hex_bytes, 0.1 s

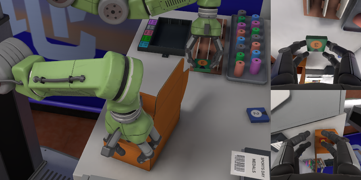R -7 632 567, 10 97 24, -89 -2 45, 29, tips 18 -23 147, 18 22 147, -18 23 147, -18 -23 147. L 214 720 1015, -5 94 -34, 99 0 -15, 49, tips 18 33 146, 18 -31 146, -18 -28 146, -18 28 146. Base. Camera 805, 0 63 77, 100 1 0

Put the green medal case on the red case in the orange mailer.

806800800800800800C4780080080080080080080080080080080080076F7717E67BF803739BB2800800800800800800800800800800800800800800800
